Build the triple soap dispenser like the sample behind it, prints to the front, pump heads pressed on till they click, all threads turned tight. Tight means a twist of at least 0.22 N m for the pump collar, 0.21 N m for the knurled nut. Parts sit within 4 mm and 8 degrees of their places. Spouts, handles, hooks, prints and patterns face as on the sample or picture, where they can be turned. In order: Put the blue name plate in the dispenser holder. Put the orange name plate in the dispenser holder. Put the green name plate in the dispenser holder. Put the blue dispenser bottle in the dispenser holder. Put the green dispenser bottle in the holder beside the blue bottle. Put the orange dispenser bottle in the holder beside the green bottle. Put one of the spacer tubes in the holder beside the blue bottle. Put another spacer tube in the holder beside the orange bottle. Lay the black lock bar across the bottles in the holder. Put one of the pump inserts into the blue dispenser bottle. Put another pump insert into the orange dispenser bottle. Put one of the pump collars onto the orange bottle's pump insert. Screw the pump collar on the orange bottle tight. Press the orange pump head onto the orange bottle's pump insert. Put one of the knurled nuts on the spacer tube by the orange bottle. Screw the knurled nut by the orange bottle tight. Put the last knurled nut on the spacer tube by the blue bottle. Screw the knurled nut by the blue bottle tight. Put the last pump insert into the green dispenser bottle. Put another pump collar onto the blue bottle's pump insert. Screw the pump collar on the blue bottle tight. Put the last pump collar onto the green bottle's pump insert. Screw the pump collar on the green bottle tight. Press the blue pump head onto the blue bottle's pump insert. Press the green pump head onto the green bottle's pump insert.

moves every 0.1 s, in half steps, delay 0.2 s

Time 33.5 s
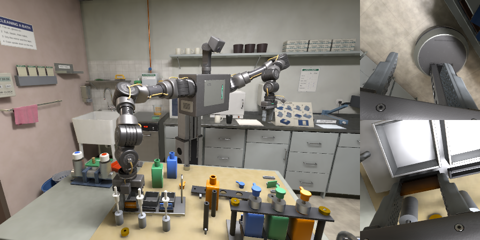C515 R456628399500600501600500495049e443524449 L652576539500600500413500450060e686480583

R499500502500500500508
hold
hold
R502484501
R503456499
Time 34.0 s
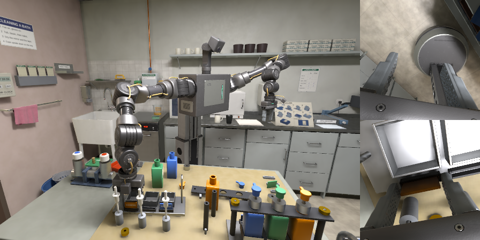C515 R455628399500600501600500495057e443524449 L652576539500600500413500450060e686480583

R517432500
R542422502502498501500
R571422501504498501509
R602428499506498502500e536484470 Le500500500
R620434501506496500500e549478462
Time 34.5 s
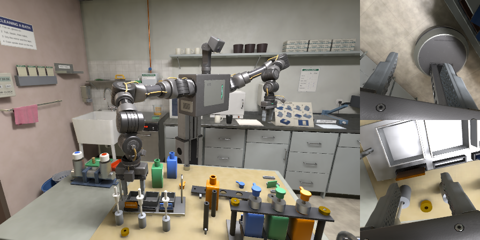C515 R464611400500600501600500495062e441521450 L652576540500600500413500450060e686480583

R627444506508494501500
R628450508506496500500e571458455 L500500500
R629456513506496500500e581448456
R630460515506496500500e588448459
R633468520506496500500e593458462
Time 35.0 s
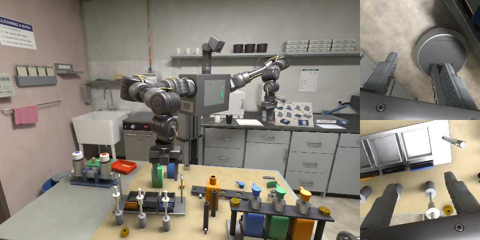C515 R498596401499600507600501499066e459512439 L652576539500600500413500450060e686480583

R634480523506496500500e598470466
R634492527506494500500e607470471
R634500529507494498500e612474477
R632508533507496498500
R630518539506496500500
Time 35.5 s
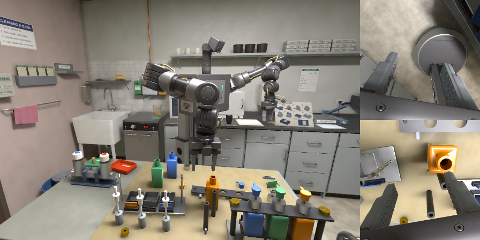C515 R534591408498599512600501504066e487502430 L652576539500600500413500450060e686480583

R628526540506496500500
R625532541507496498500
R624536545505496498500
R619540547504496499500 L499500502
R618544551504496499500e615532523
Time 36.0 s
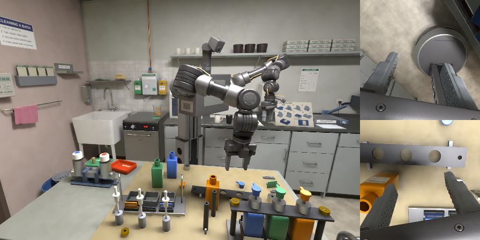C515 R569598419497598518600501508066e518507429 L652576539500600500413500450060e686480583

R617548553504496499500e616536532
R615552554505496498500e611544540
R610556555505496498500e608554548
R606558556504496499500e612560562
R590550552504496499500
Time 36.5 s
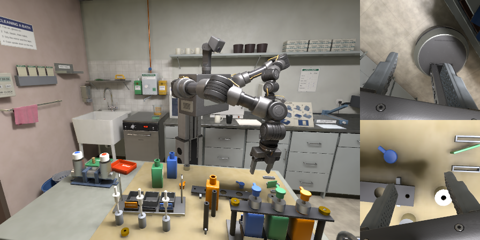C515 R601612433497597523599501512066e550519439 L652576540500600500413500450060e686480583

R570540543
R542524525501500498500 L498498499
R518510510501500498500 L498498499
R503502499
hold
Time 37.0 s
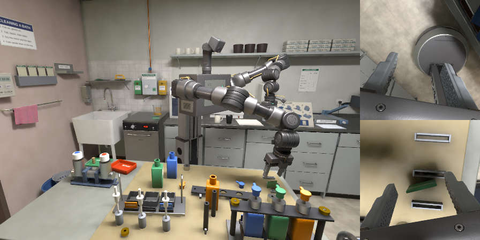C515 R617621443496597526599500514066e568529452 L652576540500600500413500450060e686480583

hold
R497520490500496500500
R496540482500492500500
R496544486
R498534493500498500500
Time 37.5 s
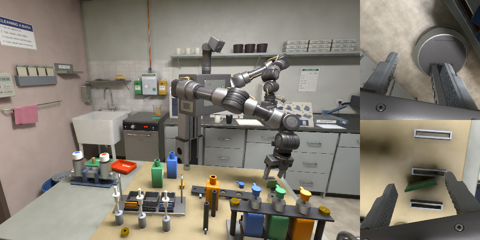C515 R617626441496597526599500516066e570533454 L652576539500600500413500450060e686480583

R499520497
hold
hold
R500498500500500500460
R500500500500500500460
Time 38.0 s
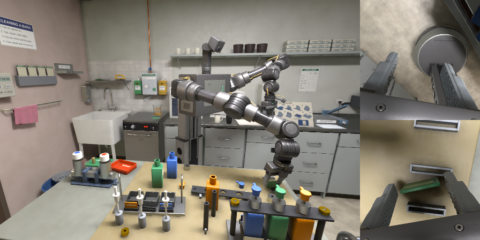C515 R617630440496597526598500517066e572537457 L652576539500600500413500450060e686480583

R500500500500500500460
R500500500500500500460
R500500500500500500490
R499500502500500500490
R499500502500500500490
hold
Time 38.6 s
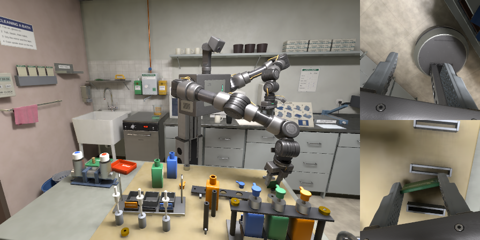C515 R617630440496597526598500517049e572537457 L652576539500600500413500450060e686480583

hold
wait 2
R498476499
R498448499
R501422498
R500408500
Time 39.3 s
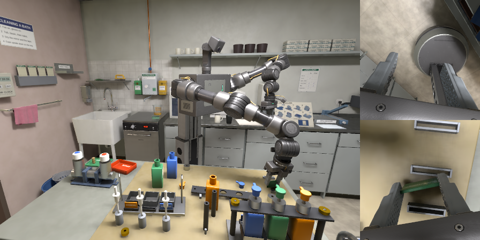C515 R617627440496597526598500517049e570532454 L652576539500600500413500450060e686480583

R499400502
R497402501
R497424501
R500444500
R499472502
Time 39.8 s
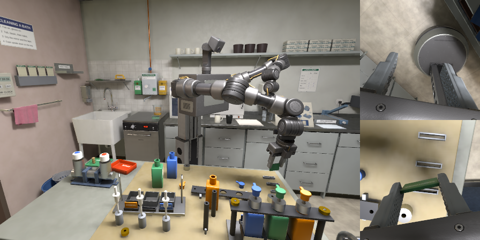C515 R617602440496597525598500517049e566514450 L652576539500600500413500450060e686480583

hold
hold
hold
B500500497
B500500487
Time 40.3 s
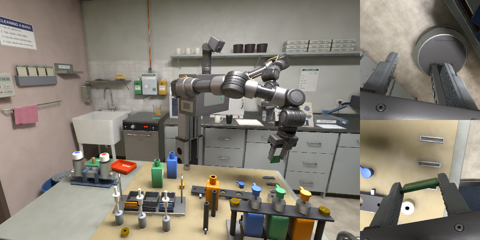C515 R616597440496596526598500517049e565512450 L652576539500600500413500450060e686480583

B500500472
R495500496 L497500497 B500500457
B500500444
L494498494 B500500436
R497500497 B500500431
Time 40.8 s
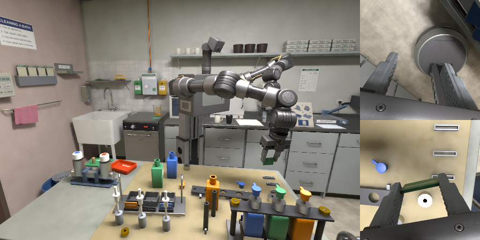C515 R599597432499597526600500505049e549512448 L647576526500600500408499461060e686480566

B500500428
B500500429
B500500434
R499500502 B500500441
B500500451
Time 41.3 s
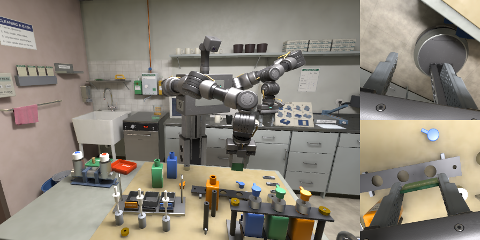C515 R559597422506596526598500479049e515512451 L629576500500600500401500487060e677480528

B500500464
R504498501 L503500503 B500500479
R506498502499500502500 L505502504500500500500
hold
L504500501
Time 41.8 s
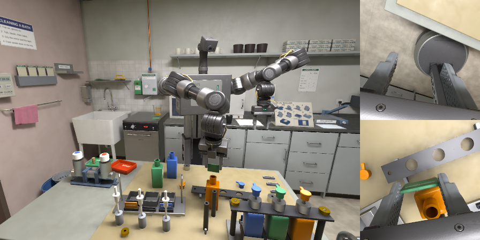C515 R540597421509597525595500467049e501512455 L619576491500600500400500499060e671480513

hold
R498500499
hold
hold
hold
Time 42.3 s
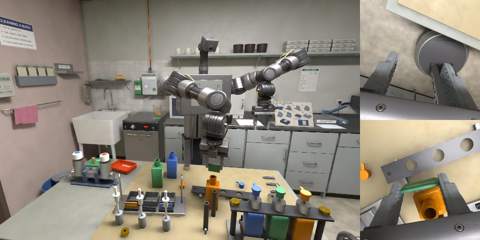C515 R541597421508597525595500468049e502512455 L620576491500600500400500498060e671480513

R482490515498516506500e449480493
R457484532497536509500e404466490
R427486547494558513500e365470493
R406500557492578516500e353484502
R399510554492592516500e363494512
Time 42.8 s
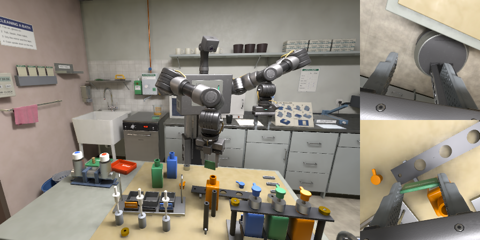C515 R533595427507598519583505445049e483507453 L620576491500600500400500498060e671480513

R400518544492598516500e382504518
R404524528491600514500
R410524509490600511500
R414526491489600507500
R417528478488598504500
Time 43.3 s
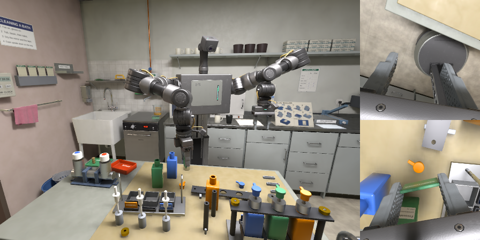C515 R506600436505600504507503400049e451509458 L620576491500600500400500498060e671480513

R423528461487598502500e449522520
R429530444484598497500e457520519
R434532427483600494500
R438534411484598490500
R444538394484596486500
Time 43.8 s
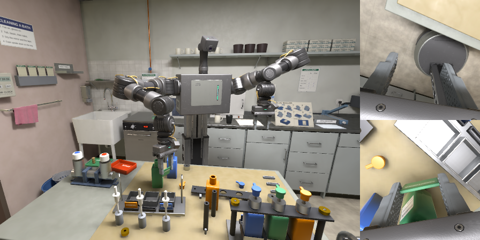C515 R485608424501599487423493436049e437517463 L620576491500600500400500498060e671480513

R447544389482590485500
R464544409485568488500
R480538436490544492500
R495522466493522495500
hold
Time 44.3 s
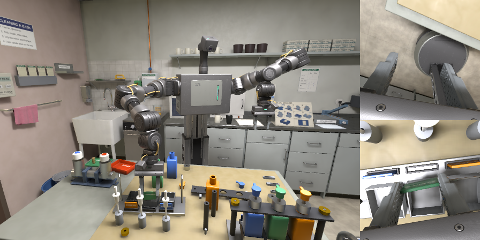C515 R474618400499597476400499499049e439527463 L620576491500600500400500498060e671480513

hold
hold
hold
hold
R503500499
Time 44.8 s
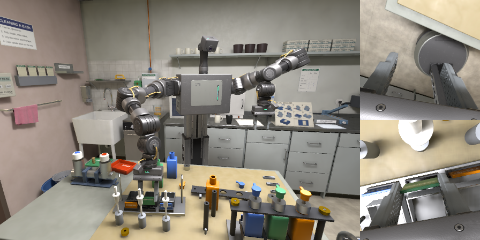C515 R473620398498596473400500505049e441529462 L620576491500600500400500498060e671480513

R503500499
hold
hold
R497510503503500499500
R496520505
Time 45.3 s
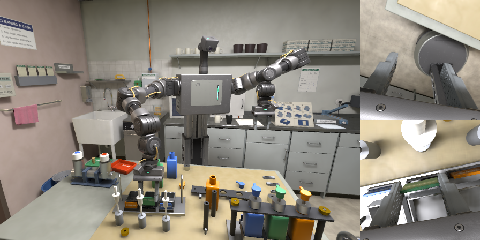C515 R474620398499596473400500505049e442529462 L620576491500600500400500498060e671480513

R499522504
R499518502
R500518500
R500520500
R499514502
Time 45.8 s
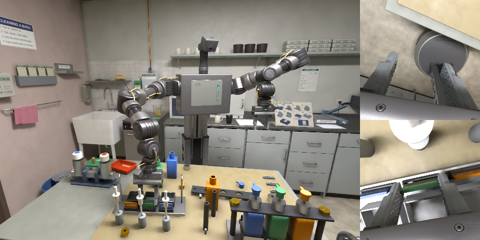C515 R473625398499597475400500505049e442533462 L620576491500600500400500498060e671480513

hold
hold
R500500500502500501510
R500500500502500501508
R500500500500500500500
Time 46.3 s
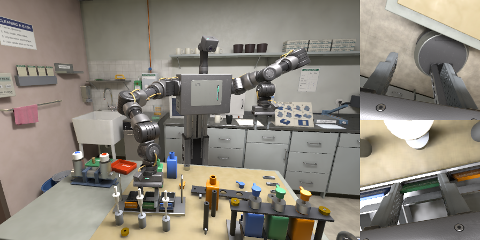C515 R473627398499597475400500505051e443534462 L620576491500600500400500498060e671480513

hold
R500496500
R501474503
R504450508500496500500
R508440532503486503500
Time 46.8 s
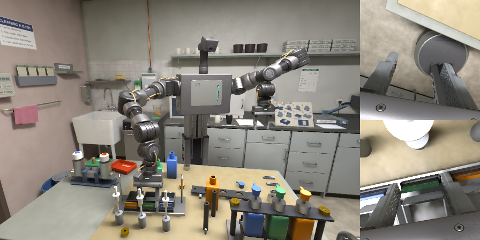C515 R473625399499597475400500505057e442532462 L620576491500600500400500498060e671480513

R517438561508474507500
R524434589512464508500e467448516
R530430608512456508491e469444517 Le498500499
R532430617514450509500e478432516
R532436617514448507500e489420513
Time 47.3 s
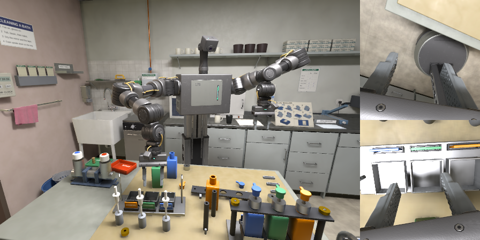C515 R478607417499598481402495478057e434520465 L620576491500600500400500498060e671480513

R533442624517448506500e496424511
R536452629517446506500e501432509
R533474630517444506500e508456503
R533490626516446503500e514478496
R529508601515456501500
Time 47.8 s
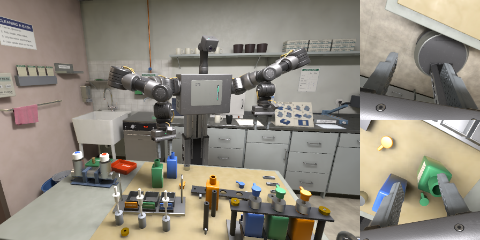C515 R487593450500600493425495434048e433502468 L620576491500600500400500498060e671480513

R520520570511470499500
R512516540506484500500
R504506514
hold
hold
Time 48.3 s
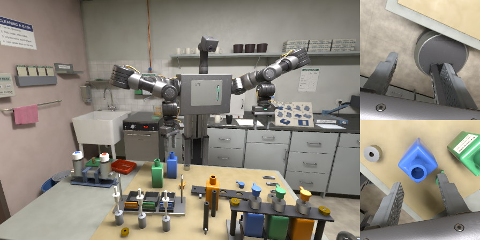C515 R492596466500600500444500417048e436503466 L620576491500600500400500498060e671480513

hold
hold
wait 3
R506526496
R511550491
R509552493
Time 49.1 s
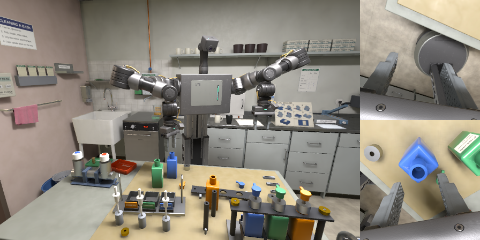C515 R492598466500600500443500418048e437505465 L620576491500600500400500498060e671480513

R503542497
R500524500
R499506502
hold
R500498500500500500492
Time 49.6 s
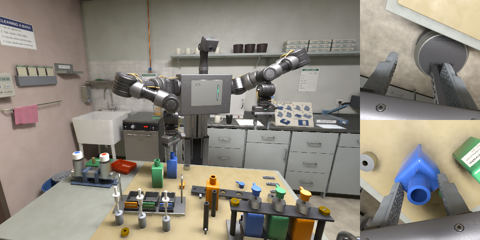C515 R493607465500600500443500418048e439512463 L620576491500600500400500498060e671480513

R500500500
R500500500500502500492
R500500500500502500492
hold
R500500500500498500492
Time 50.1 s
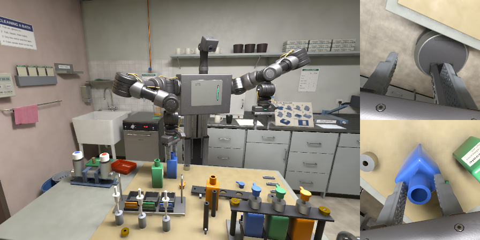C515 R493607465500600500443500418032e439512463 L620576491500600500400500498060e671480513

hold
R500500500500500500492
hold
hold
hold
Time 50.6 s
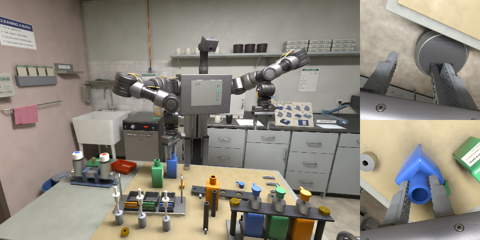C515 R493607465500600500443500418026e439512463 L620576491500600500400500498060e671480513

hold
hold
hold
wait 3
R501466498500498500500e496468505
R500428494500490500500e494442513
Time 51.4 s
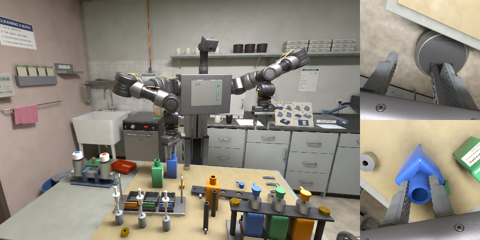C515 R493607465500600500443500418026e439512463 L620576491500600500400500498060e671480513

R500396481500464500500e488422521
R499382466500438500500e494402530
R498380457500426500500e499402534
R499396453500422500500e502422530
R499428453500420500500e514436522
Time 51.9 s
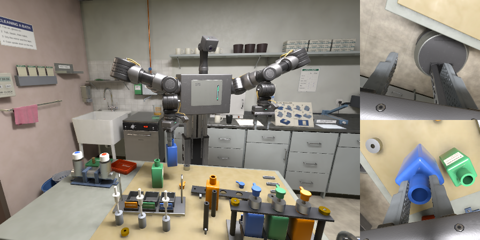C515 R493580458500600500480500402026e437490470 L620576491500600500400500498060e671480513

R498460451500418500500e518456510
R498482444498408499500e520482498
R498500438498398499500e522498491
R497514435498394499500e523512483
R497524435498390499500
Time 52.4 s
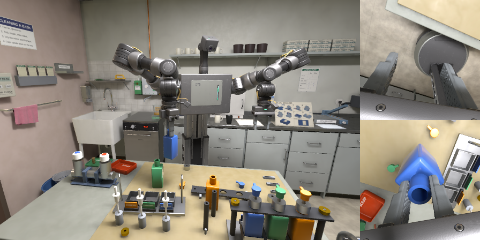C515 R493570444500600501559500420026e441481472 L620576491500600500400500498060e671480513

R497532435497390501500
R497540435496390501500
R497546435496388499500e529536472
R497550435498390499500e528548469
R497554435498392499500e532552469
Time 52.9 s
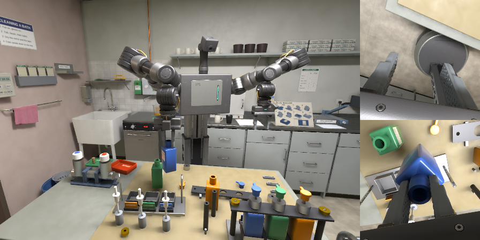C515 R492579426500600500599500511026e449487465 L620576491500600500400500498060e671480513

R498554438498396499500e531552473
R498546451498414499500e529544478
R499534466497436501500e522532484
R500518483497466501500
R501504496500490500500
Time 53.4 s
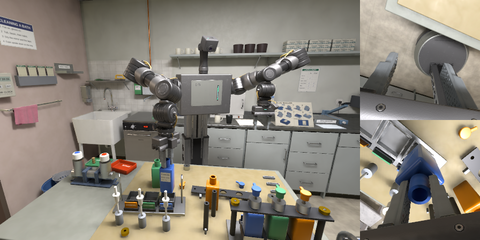C515 R491592411500600500558500582026e457499458 L620576491500600500400500498060e671480513

R499500502500498500500
hold
hold
R497504501497502497500
R497508503494504494500
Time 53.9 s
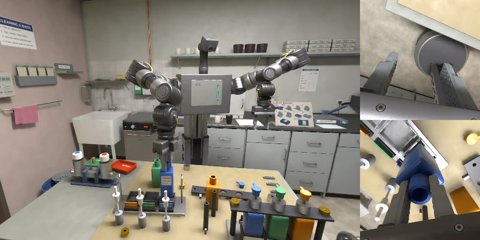C515 R491592410500600500554500584026e458499458 L620576491500600500400500498060e671480513

R496512505493502491500
R497512503494502494500
R499514502
R499514502
R498508506
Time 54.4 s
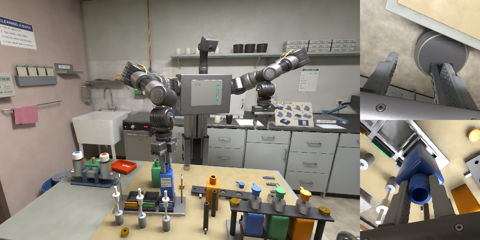C515 R490595411505600495556502583026e451502459 L620576491500600500400500498060e671480513

R493502508
R494500504504500501500
R499502502507500505500
R505504498508500507500
R506506494507500509500
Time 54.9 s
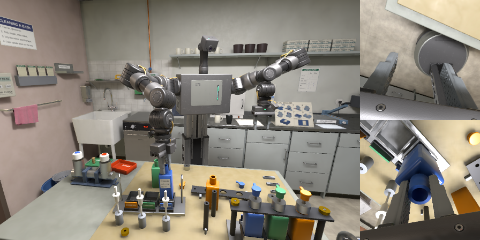C515 R490597412504600496556501583026e452503459 L620576491500600500400500498060e671480513

R506506494
R506506496
R503514499500500500500
R500524500
R500526500e499528496
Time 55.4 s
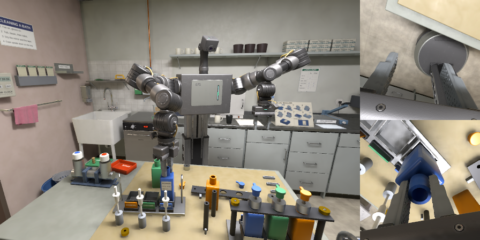C515 R491598410500600500556500583026e458503457 L620576491500600500400500498060e671480513

R501522498e499530496
hold
R500502500
hold
hold
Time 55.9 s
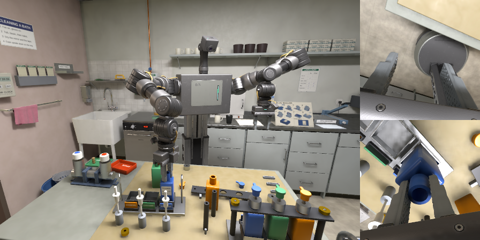C515 R491604410500600500556500583026e458509456 L620576491500600500400500498060e671480513

R500502500501500498512
hold
hold
R500502500500500500500
R500494500
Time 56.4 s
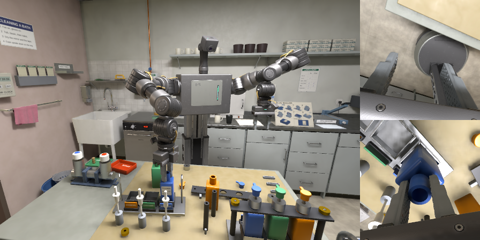C515 R491604410500600500555500583034e458509456 L620576491500600500400500498060e671480513

R500470500
R499444504
R495440515
R489452532500498500500
R474472563500496500500
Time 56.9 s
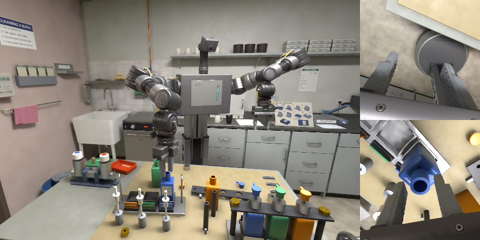C515 R491595411500600500555500583038e456503458 L620576491500600500400500498060e671480513

R460492590500496500510
R453508606500496500500
R453520611502496501500
R461524594502496501500
R475522567e455508527
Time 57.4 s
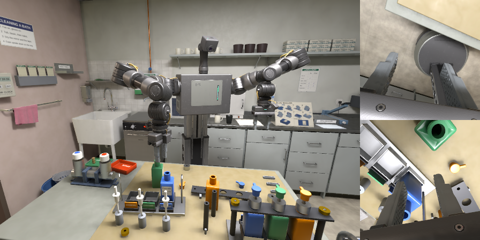C515 R481593435500600499552500585038e434501468 L620576491500600500400500498060e671480513

R488514536
hold
hold
R500500500500498500500
hold
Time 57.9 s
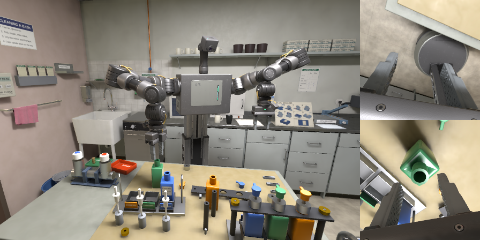C515 R477596444500600500551500586048e428503471 L620576491500600500400500498060e671480513

hold
hold
hold
R497526501
R497550503
R495552502
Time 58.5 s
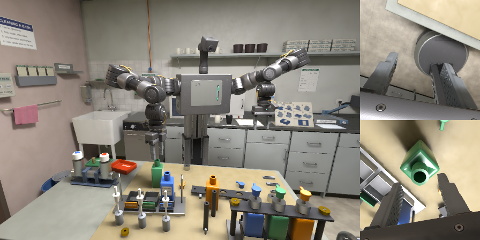C515 R477597444500600500551500586048e428504471 L620576491500600500400500498060e671480513

R498540499
R500522500
hold
hold
R499498502500500500492
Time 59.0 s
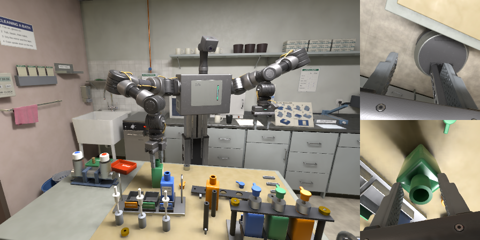C515 R476607445500600500551500586048e429509469 L620576491500600500400500498060e671480513

hold
hold
R500500500500500500492
hold
R500500500500500500492
